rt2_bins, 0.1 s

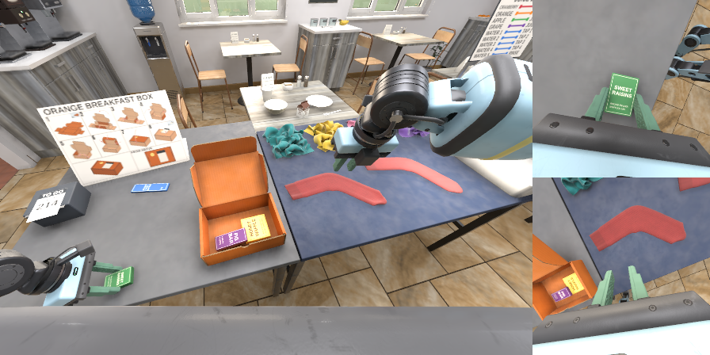R 495 -200 245, 28 1 -96, 4 -100 0, 26. L 283 414 18, 14 -34 -93, -92 -40 1, 44. Base. Head 0 48. Camera 165 0 566, 67 0 -74, 0 -100 0

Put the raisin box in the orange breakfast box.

0 128 128 128 128 128 128 194 129 126 143 128 128 130 158 128 128 128 128 128
